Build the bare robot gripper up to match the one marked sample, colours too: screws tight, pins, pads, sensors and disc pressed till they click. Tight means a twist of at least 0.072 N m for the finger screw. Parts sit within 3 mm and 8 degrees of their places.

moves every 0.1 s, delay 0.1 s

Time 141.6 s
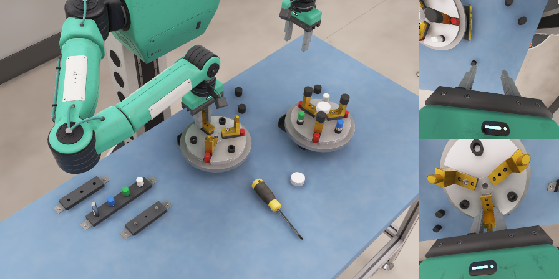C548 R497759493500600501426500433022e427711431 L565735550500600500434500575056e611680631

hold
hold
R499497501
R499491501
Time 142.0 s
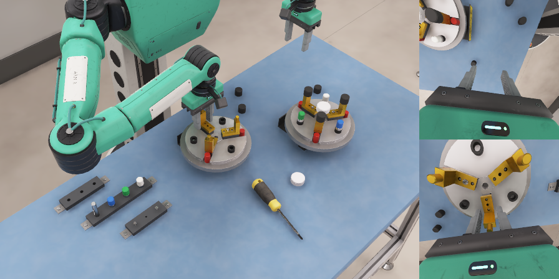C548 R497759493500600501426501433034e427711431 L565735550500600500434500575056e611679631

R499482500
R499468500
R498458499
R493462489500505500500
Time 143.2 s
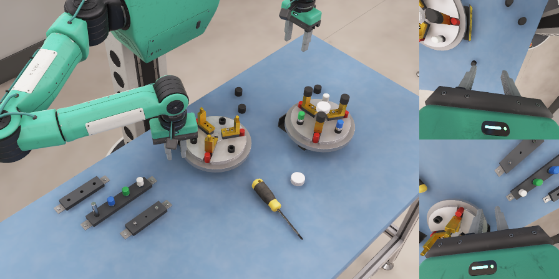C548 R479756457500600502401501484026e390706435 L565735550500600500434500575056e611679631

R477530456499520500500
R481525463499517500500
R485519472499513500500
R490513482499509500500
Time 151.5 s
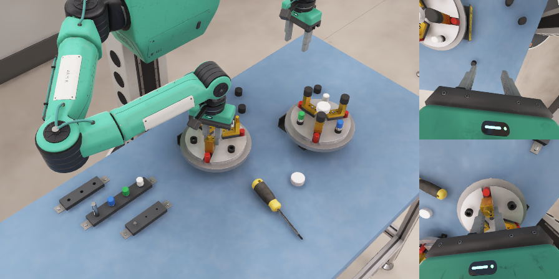C548 R503757474500600501405500531020e421709431 L565735550500600500434500575056e611679631

R499493501
R499485501
R499472500
R496463498500502500500
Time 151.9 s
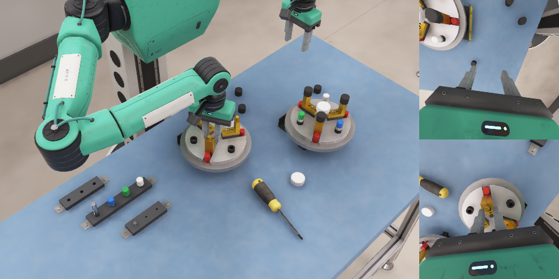C548 R503750474500600501405500531020e422706431 L565735550500600500434500575056e611679631

R487465488500510500500
R476475476500518500500
R466494466500525500500e452495503
R460510460500529500506e443499507
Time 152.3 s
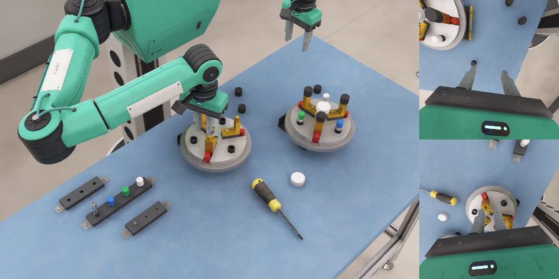C548 R496740467501600500413500548020e414702431 L566735550500600500434500575056e611679631

R459519458500530500500
R459521458500531501500
R460524459500531501500
R461526460499530500500
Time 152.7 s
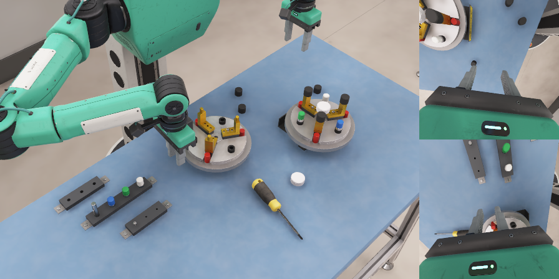C548 R477750446500600501449499586026e384704437 L565734550500600500434500575056e611680631

R462527460499529500500
R463527462499528500500e467499517
R467527467499525501500
R472526472499521501500
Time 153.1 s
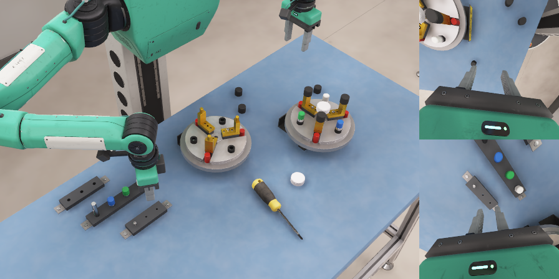C548 R461762430500600500488500599026e369704445 L565734550500600500434500575056e611679631

R480524479499516500500
R486521486500511500500
R492516492500506500500
R496510497
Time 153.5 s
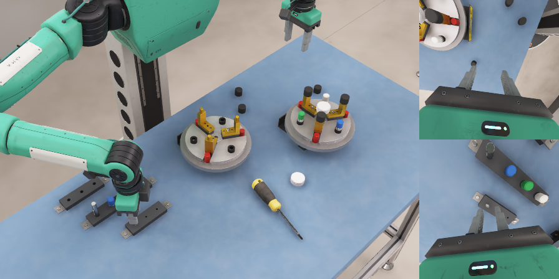C548 R454772422500600501506499600026e365705447 L565735550500600500434500575056e611679631

R499504500
R500501501499500500500
hold
hold
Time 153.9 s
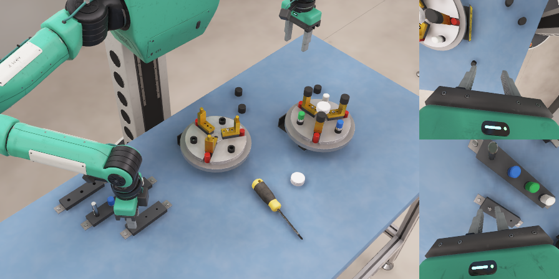C548 R454773422499600500507500600026e365705447 L565735550500600500434500575056e611679630

hold
hold
R500498502
hold
hold
R500499501
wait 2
R500504501
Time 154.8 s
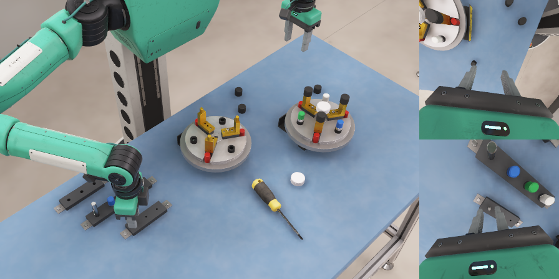C548 R454773422500600500507500600026e365705447 L565735550500600500434500575056e611679630

R500509501
R500509501
R500507501
hold
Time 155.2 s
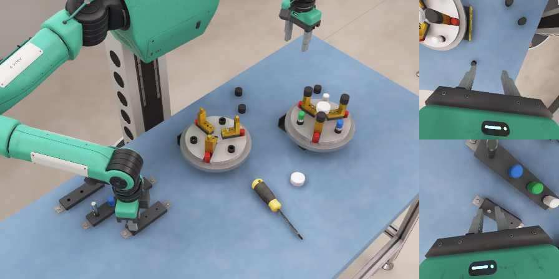C548 R454776422499600500507500600026e366706447 L565735549500600500434500575056e611679631

hold
R500499501500500500474
hold
hold
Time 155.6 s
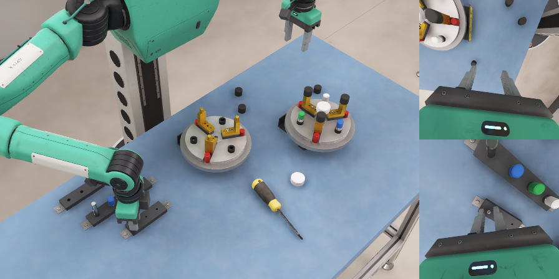C548 R454777423499600500507500600008e366707447 L565735550500600500434500575056e611679631

hold
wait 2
R499493501
R500485503
R505475510500503500500
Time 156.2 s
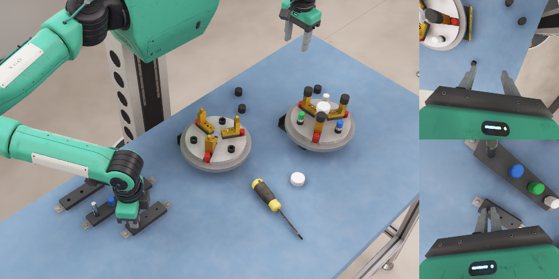C548 R454776423499600500507500600008e366706447 L565735549500600500434500575056e611679631

R512469519500506500500
R522469532500510500500
R529473543500514500500e521499487
R532477548500515500500e528500484
